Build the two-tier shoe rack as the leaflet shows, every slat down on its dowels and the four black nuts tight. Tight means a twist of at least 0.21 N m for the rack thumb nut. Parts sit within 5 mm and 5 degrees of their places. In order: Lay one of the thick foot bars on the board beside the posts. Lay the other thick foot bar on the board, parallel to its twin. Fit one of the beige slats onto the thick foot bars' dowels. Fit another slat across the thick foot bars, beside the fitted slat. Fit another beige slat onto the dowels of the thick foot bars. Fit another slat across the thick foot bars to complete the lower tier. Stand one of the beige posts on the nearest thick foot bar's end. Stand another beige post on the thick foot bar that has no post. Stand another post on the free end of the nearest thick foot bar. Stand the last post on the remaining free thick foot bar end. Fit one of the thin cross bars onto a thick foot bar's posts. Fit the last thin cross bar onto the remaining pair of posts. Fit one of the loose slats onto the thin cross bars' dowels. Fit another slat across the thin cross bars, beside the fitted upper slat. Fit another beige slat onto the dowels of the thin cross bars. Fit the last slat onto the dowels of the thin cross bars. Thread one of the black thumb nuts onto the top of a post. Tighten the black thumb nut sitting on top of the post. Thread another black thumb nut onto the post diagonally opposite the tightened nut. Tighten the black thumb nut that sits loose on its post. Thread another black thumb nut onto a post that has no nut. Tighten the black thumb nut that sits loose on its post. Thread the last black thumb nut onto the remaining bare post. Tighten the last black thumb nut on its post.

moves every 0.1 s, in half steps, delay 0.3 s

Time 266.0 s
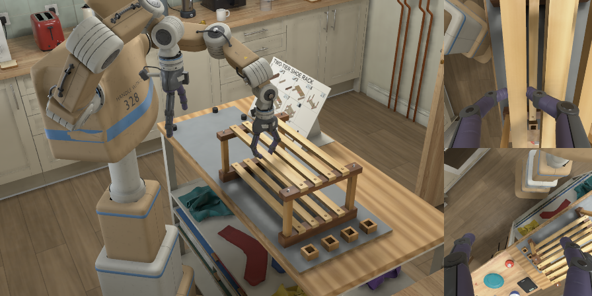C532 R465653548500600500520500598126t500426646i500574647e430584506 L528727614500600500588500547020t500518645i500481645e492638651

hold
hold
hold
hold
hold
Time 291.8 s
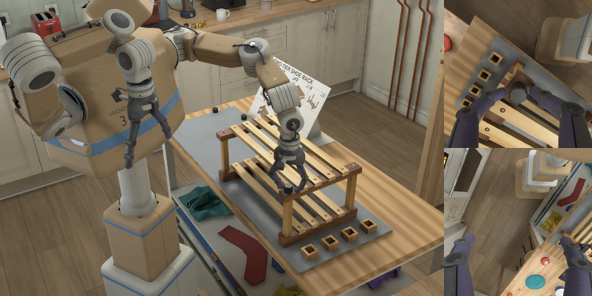C532 R450653511500600500553500585126t500426646i500574647e403584484 L541724562500600500408500540034t500526646i500475646e520637608

Lt500496500i500505500
Lt500496500i500504500
Lt500490497i500515495
Lt500479491i500531485
Lt500471485i500542475
Lt500475487i500537479
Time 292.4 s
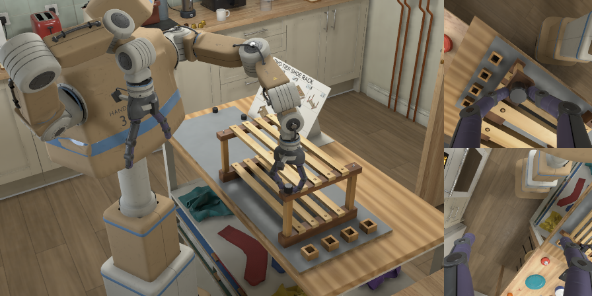C532 R450653511500600500553500585126t500426646i500574647e403584484 L541724562500600500408500540025t500521646i500480647e520637608

L498496504500526500500t500476489i500535481
L498496504500568500500t500477490i500533483
L496496504500598500500t500478491i500532484
L496496504500606500500
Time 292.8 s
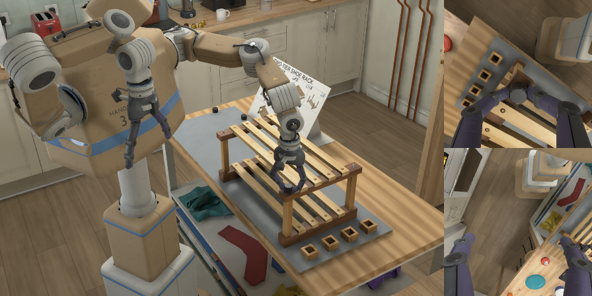C532 R450653511500600500553500585126t500426646i500574647e403584484 L542724562500600500409500541020t500519645i500482646e520637608

L496496504500606500500t500479491i500531485
L496496504500608500500i500530485
L498496504500608500500t500480492i500529486
L498496504500606502500t500481492i500528487
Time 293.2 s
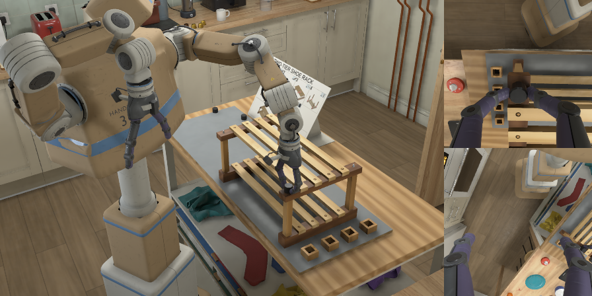C532 R450653511500600500553500585126t500426646i500574647e403584484 L541724562500600500456500590021t500520645i500482646e520634608

L498496504500608502500e496496494
L498496504500608500500
L498498504500608500500i500527487e496504494
L498496504500610500500i500527488e496508494
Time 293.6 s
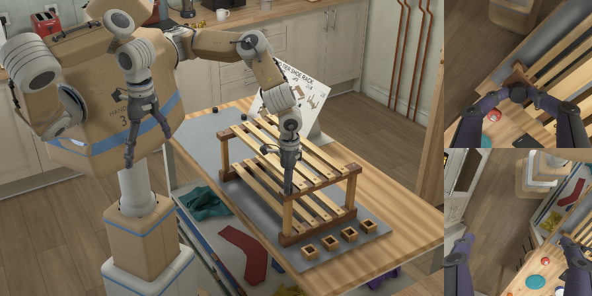C532 R450653511500600500553500585126t500426646i500574647e403584484 L541724562500600500532500595021t500520645i500482646e519631608

L498496504500610500500t500482493
L498498504498610500500e498500498
L498498504500606500500e498506496
L498496504500608500500e496508494
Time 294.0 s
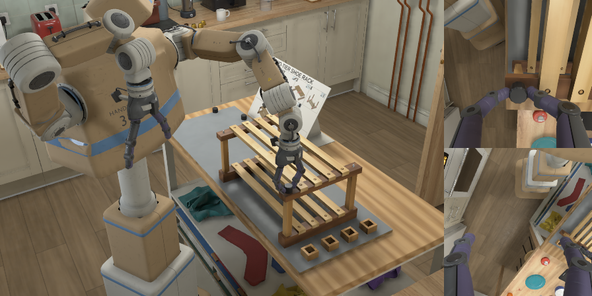C532 R450653511500600500553500585126t500426646i500574647e403584484 L541724562500600500590500544021t500520645i500482646e519630608

L498496502500608500500e498508494
L498498502500610500500i500526488
L496498504500608500500e498502496
L496496504498606500500t500483493i500525489
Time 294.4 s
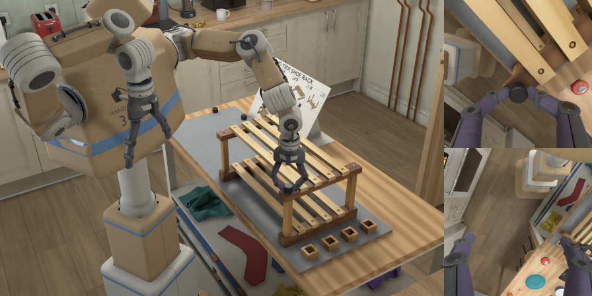C532 R450653511500600500553500585126t500426646i500574647e403584484 L541724562500600500595501468021t500520645i500482646e519630608

L498498504498608500500e498502498
L498498504500606500500e500512496
L498498504500608500500
L498498502500608500500e496500494
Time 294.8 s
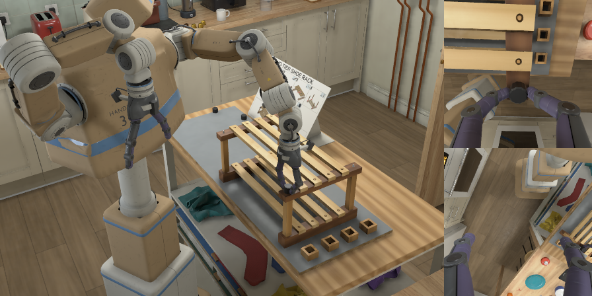C532 R450653511500600500553500585126t500426646i500574647e403584484 L541724562500600500545500411021t500520645i500482646e519630608

L498496502500606500500e500506496
L496496502500608500500
L498498504500608500500e498498496
L498498504498606500500
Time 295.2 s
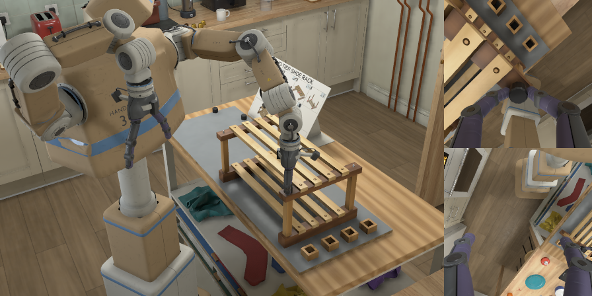C532 R450653511500600500553500585126t500426646i500574647e403584484 L541724562500600500469500405021t500520645i500482646e519630607

L498498504498580500500
L496496504500538500500
hold
L498498504500500500500
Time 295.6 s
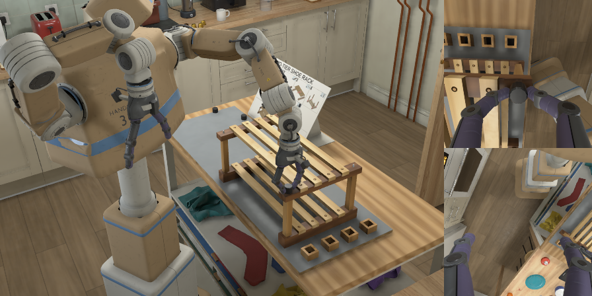C532 R450653511500600500553500585126t500426646i500574647e403584484 L541724562500600500412500453021t500520645i500482646e519629607

Lt500484494i500524490
Lt500492497i500512496
Lt500501500i500500501
Lt500502500i500498500
Lt500504500i500496500
hold
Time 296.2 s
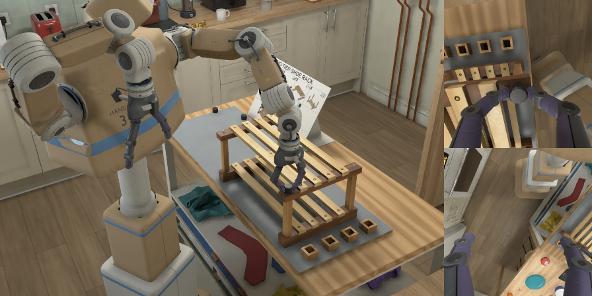C532 R450653511500600500553500585126t500426646i500574647e403584484 L541724562500600500408500461022t500520645i500481646e518628607

hold
Li500498500
Li500498500
L498496502500474500500t500501500i500498500
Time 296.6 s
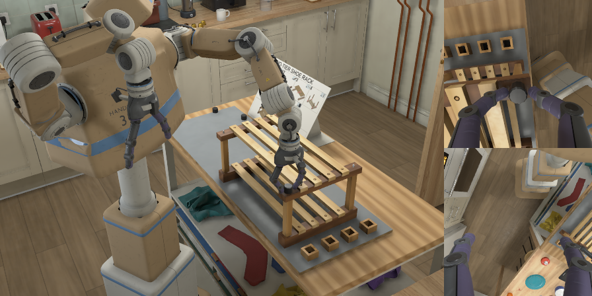C532 R450653511500600500553500585126t500426646i500574647e403584484 L541724562500600500408500461030t500524645i500477646e518628607

L498496502500432500500
L498498504500400500500t500501501
L498498504500392500500
L498498504500392500500
L498498504500392500500
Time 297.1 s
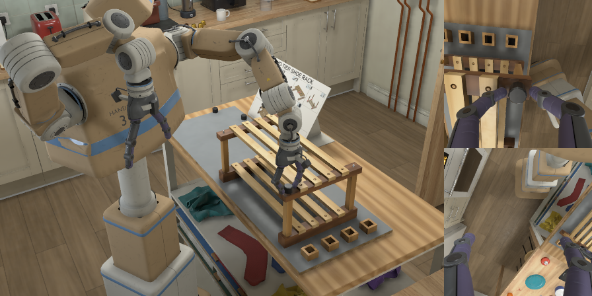C532 R450653511500600500553500585126t500426646i500574647e403584484 L541724562500600500425500434033t500525645i500475647e518629607

L498498504500394500500
L496496504500392498500
L496498504500394500500e496512496
L498498504500394500500
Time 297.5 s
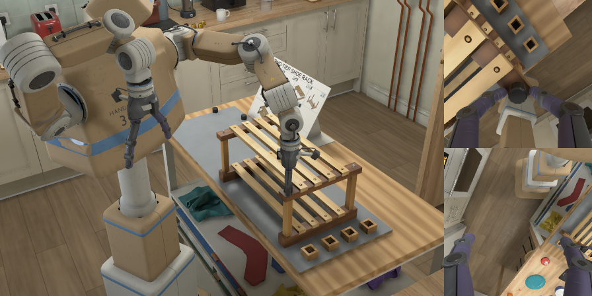C532 R450653511500600500553500585126t500426646i500574647e403584484 L541724562500600500494500400034t500526646i500475647e520634608

L498498504500392500500e494506494
L496498504500392500500e496500494
L496496504500392500500e496498494
L496496504500392500500e494502494
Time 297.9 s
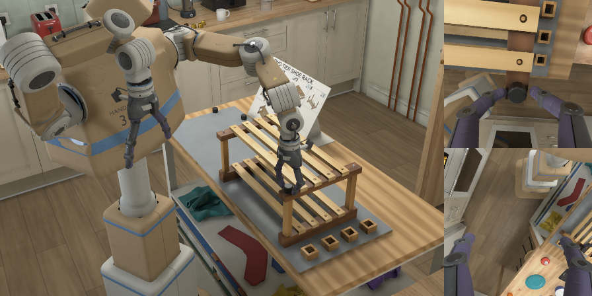C532 R450653511500600500553500585126t500426646i500574647e403584484 L541724562500600500566500425034t500526646i500475647e520636608

L498498504500392500500e497504492
L498498504500394500500e497504492
L496498504500394500500e492502493
L496498504500394500500e499502492
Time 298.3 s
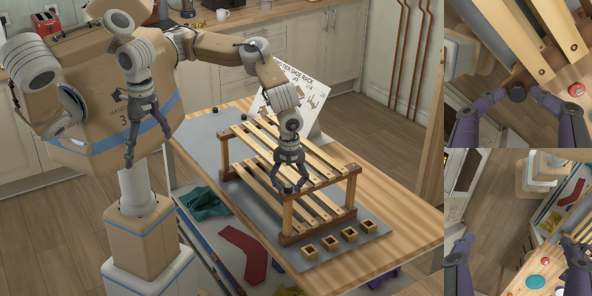C532 R450653511500600500553500585126t500426646i500574647e403584484 L541724562500600500600500493034t500526646i500475647e520636609

L496496504500392500500
L498496506500390500500e496504494
L498498504500394500500e498498494
Re504502500 L498498504500392500500e496498496
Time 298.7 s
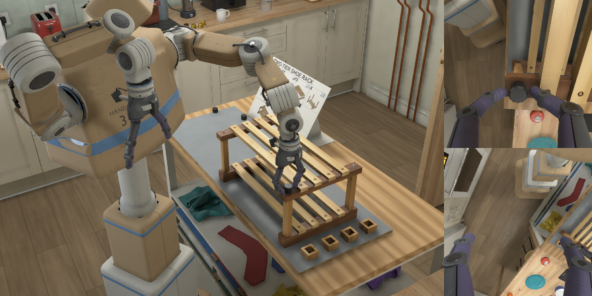C532 R450653511500600500553500585126t500426646i500574647e403584484 L541724562500600500576500565034t500526646i500475647e520636608

L496498504500392500500
L498494504498392500500e498500498
Re504502500 L496502506500394500500e498500496
L498496504500394500500e498498494
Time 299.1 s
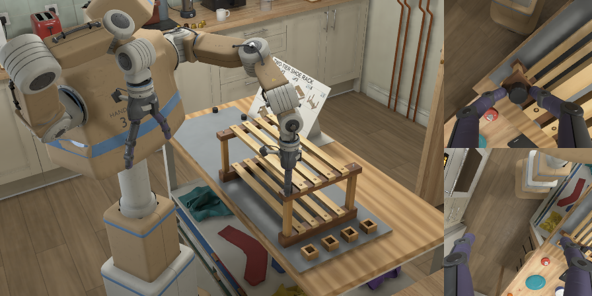C532 R450653512500600500553500585126t500426646i500574647e403585485 L541724562500600500507500600034t500526646i500475647e520636608

L496498504500392500500
L498494504500392500500e496510494
L498498504500420500500
L498496502498462500500
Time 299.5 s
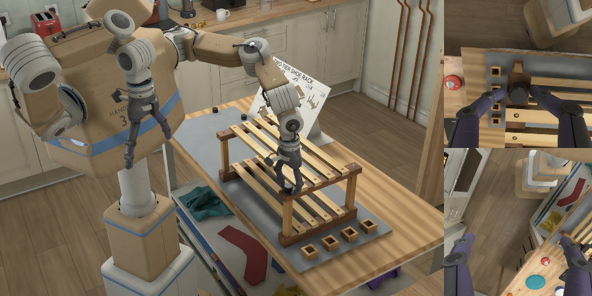C532 R450653511500600500553500585126t500426646i500574647e403584484 L541724562500600500435500576034t500526646i500475647e520636608

L496498504498490500500
hold
Lt500498500i500501500
Lt500494500i500505500
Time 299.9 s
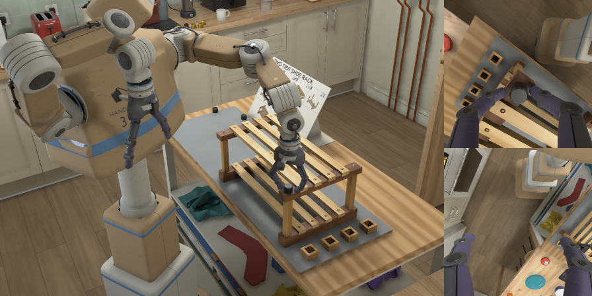C532 R450653511500600500553500585126t500426646i500574647e403584485 L541724562500600500408500539034t500526646i500475647e520638608

hold
Li500505500
Lt500496498i500505498
Lt500488495i500516494
Lt500481492i500525489
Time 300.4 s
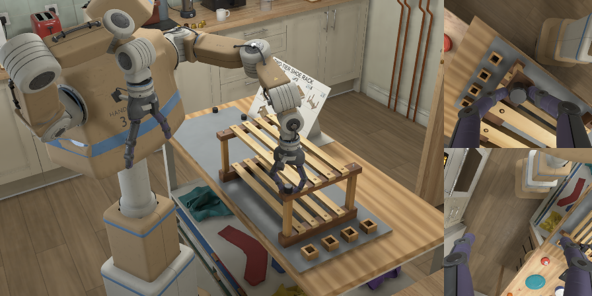C532 R450653511500600500553500585126t500426646i500574647e403584485 L541724562500600500408500539026t500521646i500478647e520638609

L498496504500526500500i500526488
L498496504500568498500t500481491i500527487
L496496504500598498500t500480491i500528487
L496496504500606500500t500481492i500527488
L496496504500608500500t500481492i500528487
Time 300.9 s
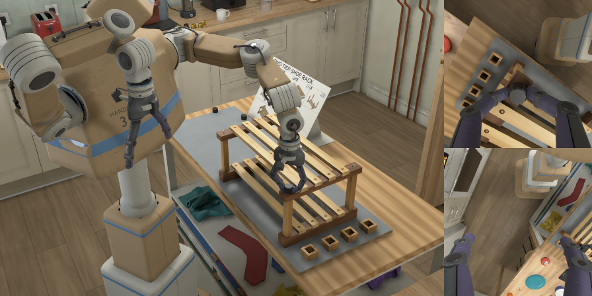C532 R450653511500600500553500585126t500426646i500574647e403584485 L541724562499600500411500545021t500519645i500481646e520638609

L498496504500608500500e495478492
L498496504500606500500
L498496504500608500500
L496496504500610500500e494496494
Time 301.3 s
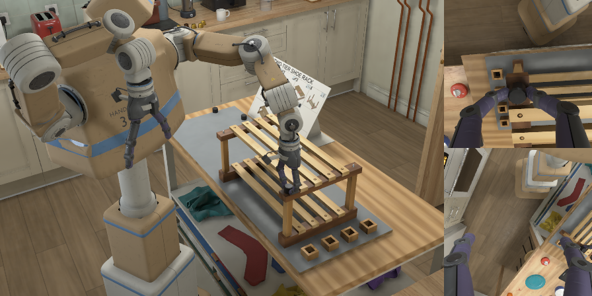C532 R450653511500600500553500585126t500426646i500574647e403584485 L541724562500600500465500594021t500518645i500481646e520634609

L498496504500608500500
L496496504500608500500e498502496
L496496504500606500500
L498496504500606500500e496508494
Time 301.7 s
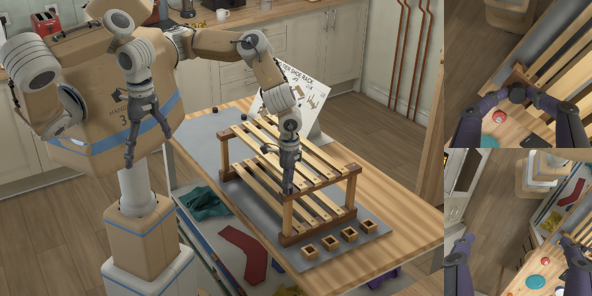C532 R450653511500600500553500585126t500426646i500574647e403584484 L541724562500600500540500592021t500518645i500481646e519631608

L498496502500608500500
L498496504500610500500e498506496
L496496504500610500500
L496496504500608500500e498506496
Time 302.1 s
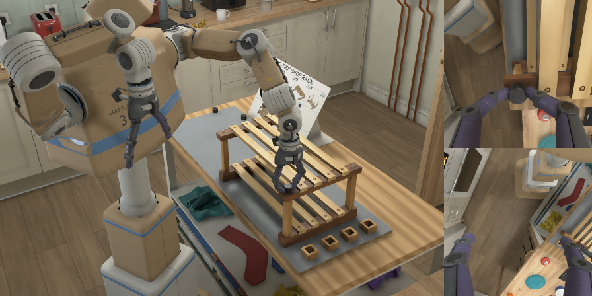C532 R450653511500600500553500585126t500426646i500574647e403584484 L541725562500600500593500537021t500518645i500481646e519630608

L498496504500606500500e500510496
L498496504500608500500
L498496502500608500500e498502494
L496496502498606500500
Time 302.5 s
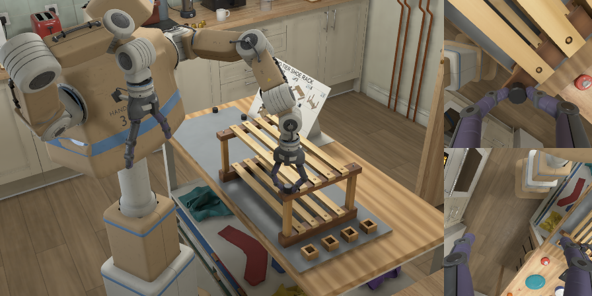C532 R450653511500600500553500585126t500426646i500574647e403584484 L541725562500600500592501461021t500518645i500481646e519630608

L496496504498606500500e498504498
L498496504500608498500e498506496
L498496504500608500500
L498496504500608500500e498504496
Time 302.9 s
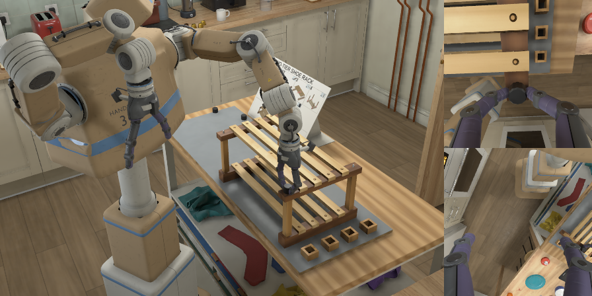C532 R450653511500600500553500585126t500426646i500574647e403584484 L541725562499600500537500407021t500518645i500481646e519630608

L498496504500608500500
L498496504500608500500e498504496
L498496504500608500500
L498496504500580500500
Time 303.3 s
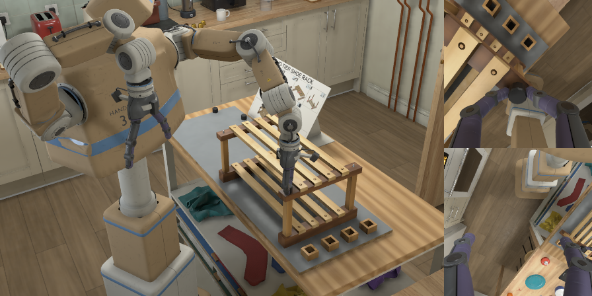C532 R450653511500600500553500585126t500426646i500574647e403584484 L541725562500600500461500408021t500518645i500481646e519630608

L498496504500540500500
hold
hold
hold
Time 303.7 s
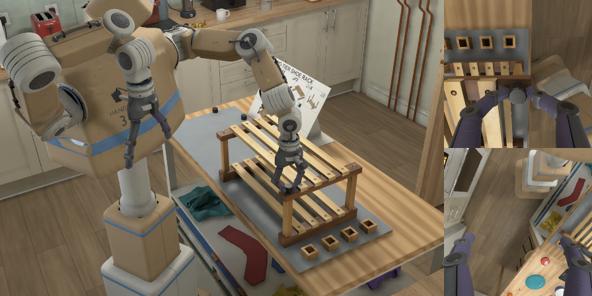C532 R450653511500600500553500585126t500426646i500574647e403584484 L541725562500600500410500456021t500518645i500481646e518629607

hold
hold
L498494502
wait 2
Lt500482493i500526488
Lt500491497i500513495
Lt500501500i500500501
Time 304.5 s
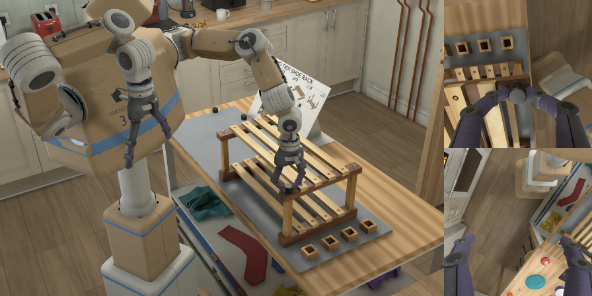C532 R450653511500600500553500585126t500426646i500574647e403584484 L541725562500600500409500459021t500519646i500481646e518629607

Lt500502500i500498500
Lt500504500i500496500
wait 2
Lt500502500
Lt500502500i500499500
L496498504500474500500
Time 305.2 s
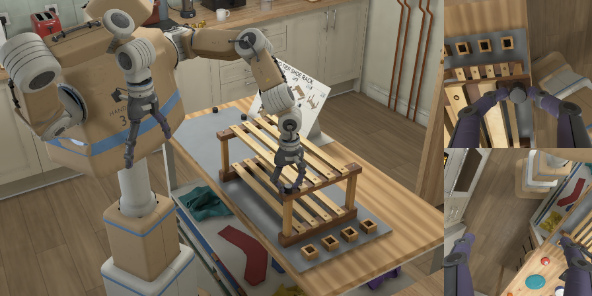C532 R450653511500600500553500585126t500426646i500574647e403584484 L541724562500600500409500459028t500523646i500477646e518628607

L496498504500430500500i500499500
L498498504500400500500t500501500
L498498504500390500500
L498498506500392500500
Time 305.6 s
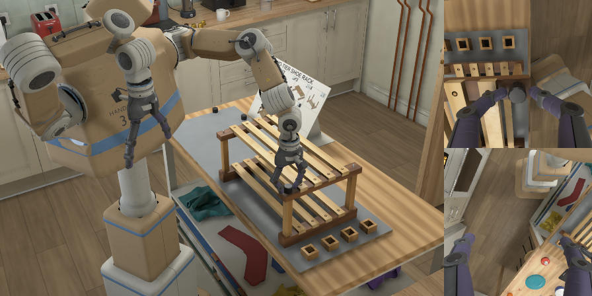C532 R450653511500600500553500585126t500426646i500574647e403584484 L541724562500600500415500448032t500525646i500476646e518629607

L498496506500390498500
L498498504500388498500
L498498504500390500500
L496498504500390500500e494508494
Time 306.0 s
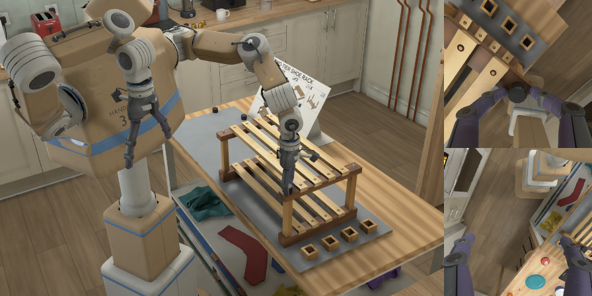C532 R450653511500600500553500585126t500426646i500574647e403584484 L541724562500600500477500403033t500526646i500475646e520633608

L496498504500390500500e496498494
L496496502500390500500
L498496504500390500500e492502493
L496498506500392500500
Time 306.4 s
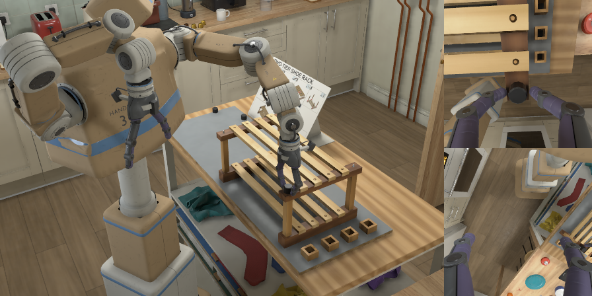C532 R450653511500600500553500585126t500426646i500574647e403584484 L541724562500600500554500416033t500526646i500475646e520636609

L496496504500388500500e496500494
L498498504500388500500
L498496504500388500500e494500494
L496498504500390500500e499498492
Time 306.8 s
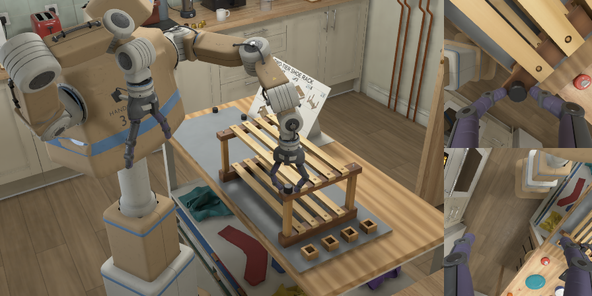C532 R450653511500600500553500585126t500426646i500574647e403584484 L541724562500600500598500480034t500526646i500475646e520636609

L498496504500390500500e494500494
L496498504500390500500e499504492
L496498504500388500500e494502494
L498496504500390500500
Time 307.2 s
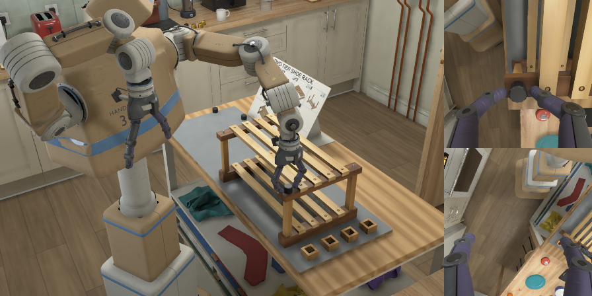C532 R450653511500600500553500585126t500426646i500574647e403584484 L541724562500600500582500557033t500526646i500475646e520636608

L498496504500390500500e496502494
L498498504500388500500e500496496
Re506500498 L496496504500390500500
L496496504500390500500e498500494
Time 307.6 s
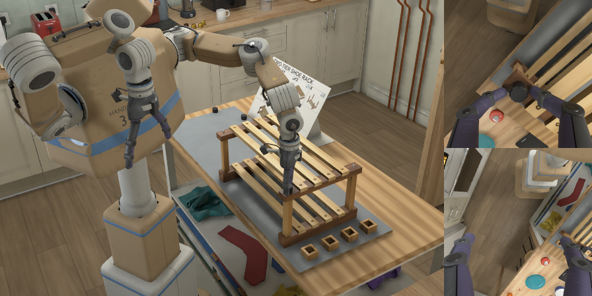C532 R450653511500600500553500585126t500426646i500574647e403584484 L541724562500600500516500599033t500526646i500475646e520636608

L498496504498392498500
L498500506500416500500e500506496
L498496504500462500500
hold
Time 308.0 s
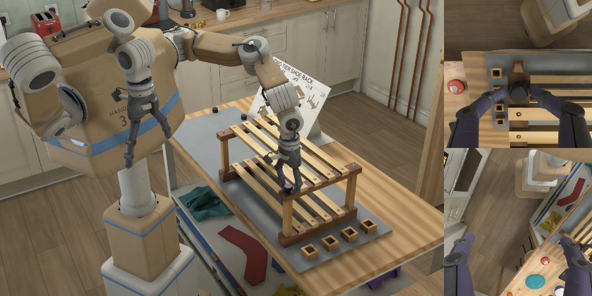C532 R450653511500600500553500585126t500426646i500574647e403584485 L541724562500600501440499580033t500526646i500475646e520635608

L496498504
Lt500499500
Lt500496500i500504500
hold
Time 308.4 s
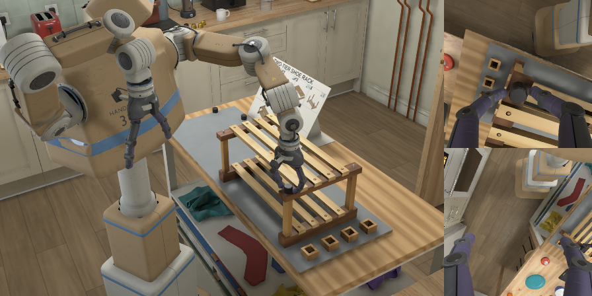C532 R450653511500600500553500585126t500426646i500574647e403584484 L541724562500600500421500561033t500526646i500475646e520636608

Lt500496500
Lt500496500i500504500
Lt500496500i500504500
Lt500501500i500501500
Lt500488495i500518493
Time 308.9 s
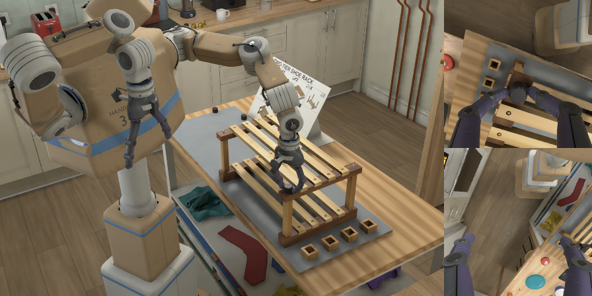C532 R450653511500600500553500585126t500426646i500574647e403584484 L541724562500600500421500562026t500522646i500479646e520636608

Lt500475488i500535482
Lt500467482i500544472
hold
L498496504500528500500
L498496504500572500500
L496496504500602500500
L496496504500610500500
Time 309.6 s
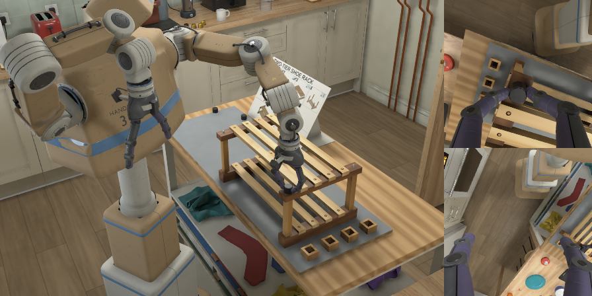C532 R450653511500600500553500585126t500426646i500574647e403584484 L541724562500600500421500562020t500518645i500482645e520636608

L498496504500614500500
L498496504500612500500
L498496504500614500500
L498496504500612500500e498500496
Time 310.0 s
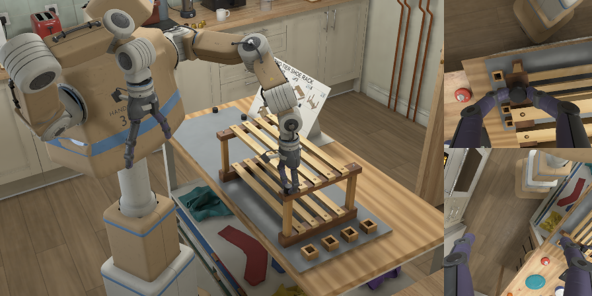C532 R450653511500600500553500585126t500426646i500574647e403584484 L541724562500600500474500597020t500518645i500482645e520633608

L498496504500612500500
L498498504500614500500e498506496
L496496502500614500500
L496496504500614500500e493504491
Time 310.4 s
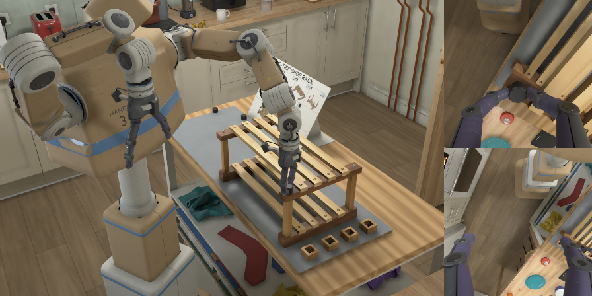C532 R450653511500600500553500585126t500426646i500574647e403584484 L541724562500600500552500585020t500518645i500482646e519630608

L498496504500612500500e498510496
L498496504500612500500e496510494
L498498504500612498500e496502494
L496498502500614498500e496502494
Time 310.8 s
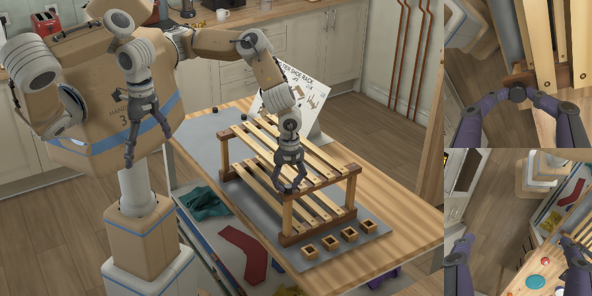C532 R450653512500600500553500585126t500426646i500574647e403584484 L541724562500600500598500519020t500518645i500482645e519630608

L496496504500592500500
L498496504500560500500
L498496504500538500500e498504496
L498496502500532500500
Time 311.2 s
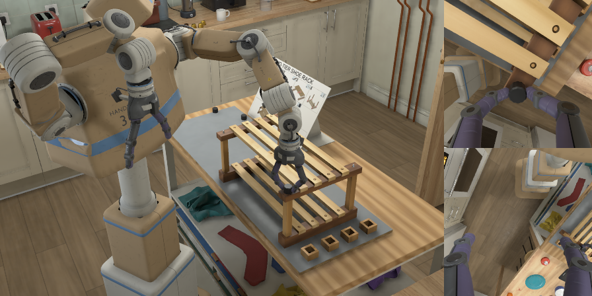C532 R450653512500600500553500585126t500426646i500574647e403584484 L541724562500600500581500441020t500518645i500482645e519630608

L498496502500530500500
L496496504500530500500e498508496
L496496504500530500500
L498496504500530500500
